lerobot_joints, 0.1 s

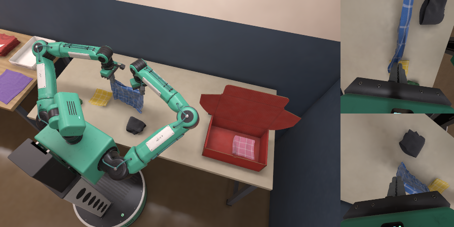R joints 114 27 -87 103 115 -98 -157, 497 -60 1027, -1 1 -100, -82 57 1, 2. L joints 124 40 -97 112 120 -95 -12, 473 149 1029, -2 0 -100, -99 -12 2, 2. Torso joints 464. Base. Camera -82 -613 2019, 46 28 -84, 53 -85 1
{"right_j1.pos": 114.4, "right_j2.pos": 27.1, "right_j3.pos": -87.2, "right_j4.pos": 102.9, "right_j5.pos": 115.0, "right_j6.pos": -98.1, "right_j7.pos": -157.2, "right_grip.pos": 2, "left_j1.pos": 124.1, "left_j2.pos": 39.9, "left_j3.pos": -97.2, "left_j4.pos": 111.5, "left_j5.pos": 120.2, "left_j6.pos": -94.7, "left_j7.pos": -11.7, "left_grip.pos": 2, "t1.pos": 463.7, "forward.pos": 0.0, "left.pos": 0.0, "turn_left.pos": 0.0}

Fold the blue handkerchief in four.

{"right_j1.pos": 113.2, "right_j2.pos": 26.5, "right_j3.pos": -88.4, "right_j4.pos": 101.2, "right_j5.pos": 113.3, "right_j6.pos": -97.2, "right_j7.pos": -157.8, "right_grip.pos": 4, "left_j1.pos": 122.3, "left_j2.pos": 39.6, "left_j3.pos": -98.0, "left_j4.pos": 110.2, "left_j5.pos": 118.1, "left_j6.pos": -94.0, "left_j7.pos": -13.2, "left_grip.pos": 3, "t1.pos": 462.9, "forward.pos": -0.1, "left.pos": -0.1, "turn_left.pos": 0.0}
